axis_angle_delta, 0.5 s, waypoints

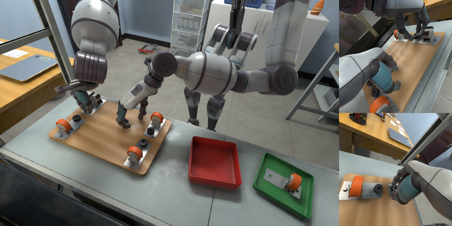R 824 -164 756, 0 1 -100, -14 -99 -1, 17, tips 21 39 151, 33 78 153, 9 76 152. L 731 16 747, 1 -1 -100, -98 20 -1, 40, tips 21 -30 152, 33 -89 154, 9 -92 154. Base. Camera 1033 413 1253, -58 -43 -69, -65 76 7

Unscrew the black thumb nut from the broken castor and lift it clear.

right position: 0.2 -0.2 -0.1; rotation: -0.01 0.00 1.00 38.3; gripper: 0.1; thumb: 0.5 3.3 -1.3; index: -0.2 -1.7 -0.4; middle: -0.1 -1.3 -0.4
left position: -0.1 0.1 -1.1; rotation: 0.96 0.18 0.21 0.5; gripper: 4.6; thumb: 0.0 0.5 0.1; index: 0.0 -0.3 0.1; middle: 0.0 0.0 0.0
base: 0.0 0.0 0.0
